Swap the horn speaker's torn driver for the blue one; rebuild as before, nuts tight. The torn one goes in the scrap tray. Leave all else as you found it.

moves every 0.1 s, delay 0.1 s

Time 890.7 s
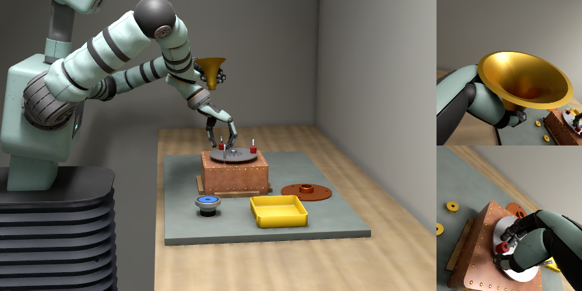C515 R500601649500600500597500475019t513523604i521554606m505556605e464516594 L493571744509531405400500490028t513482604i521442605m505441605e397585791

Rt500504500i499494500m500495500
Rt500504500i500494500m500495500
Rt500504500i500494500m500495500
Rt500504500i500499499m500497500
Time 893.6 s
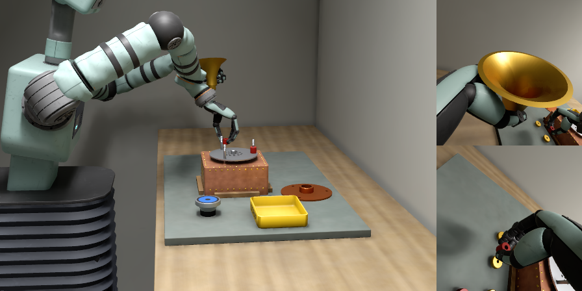C515 R503611684500600499597500475008t513529604i520548606m505550605e468530627 L493572744509531405400500490028t513482604i521442605m505441605e397585791

R499523501
R498512499
R499503499
R499499499
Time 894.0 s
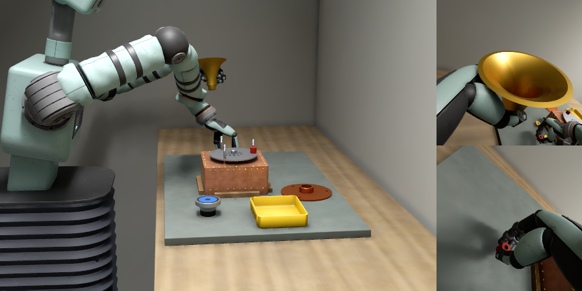C515 R503620685500600500597500475008t513529604i520548606m505550605e469534629 L493571744509531405400500490028t513482604i521442605m505441605e397585791

hold
R499499499
R499503499500501500500
R499507498
R499507498
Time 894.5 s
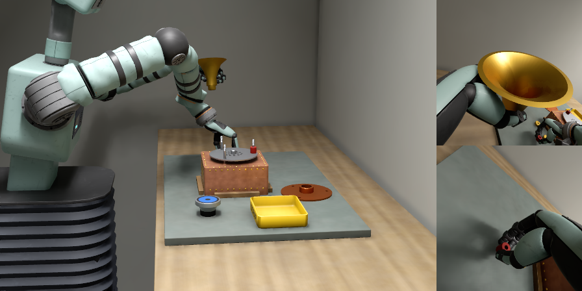C515 R503621686500600500597500474008t513529604i520548606m505550605e469536630 L493571744509531405400500490028t513482604i521442605m505441605e397585791

R499504499t500507498i499494498m500496498
R499501499t500502499i500498499m500499499
R499500499500499500500t500499500i500501500m500501500
R499499499t500499500i500502500m500502500
